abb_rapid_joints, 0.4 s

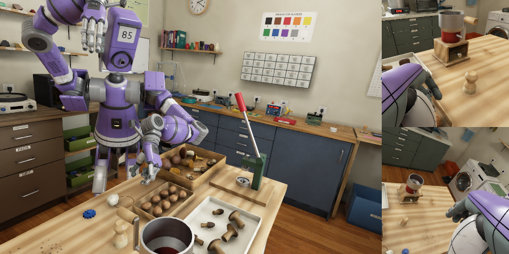R joints 161 17 -76 74 -88 107 -122, 478 -21 502, 0 0 -100, 100 0 0, 96, tips 15 -12 123, 21 106 124, 4 106 125, -13 107 122. L joints 78 42 -52 115 29 -77 96, 587 105 96, 27 -47 -84, -88 -47 -2, 29, tips 16 -16 107, 16 -78 108, 6 -44 74, -10 -40 66. Torso joints 410. Camera 1261 91 494, -93 25 -28, 23 97 10
T_ROB_R: MoveAbsJ [161.4,16.7,-76.5,73.8,-88.1,106.5,-121.9], vmax, fine, tool0;
T_ROB_R: g_MoveTo 96.0;
T_ROB_R: Set_thumb [14.9,-12.0,123.1];
T_ROB_R: Set_index [21.1,105.6,124.2];
T_ROB_R: Set_middle [3.9,106.3,125.3];
T_ROB_R: Set_ring [-12.6,106.7,121.6];
T_ROB_L: MoveAbsJ [78.2,41.6,-52.1,114.6,29.2,-77.0,96.2], vmax, fine, tool0;
T_ROB_L: g_MoveTo 29.4;
T_ROB_L: Set_thumb [16.1,-16.2,107.1];
T_ROB_L: Set_index [16.1,-77.7,107.9];
T_ROB_L: Set_middle [6.0,-43.6,73.9];
T_ROB_L: Set_ring [-10.1,-40.3,65.9];
Set_torso [410.0];

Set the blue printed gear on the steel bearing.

T_ROB_R: MoveAbsJ [161.3,16.8,-76.5,73.9,-88.1,106.5,-121.8], vmax, fine, tool0;
T_ROB_L: MoveAbsJ [84.1,35.1,-55.6,102.0,40.9,-65.6,78.3], vmax, fine, tool0;
T_ROB_L: g_MoveTo 29.2;
T_ROB_L: Set_thumb [15.7,-16.5,107.3];
T_ROB_L: Set_index [16.0,-77.8,107.9];
T_ROB_L: Set_middle [6.0,-43.7,73.3];
T_ROB_L: Set_ring [-10.1,-40.3,65.3];
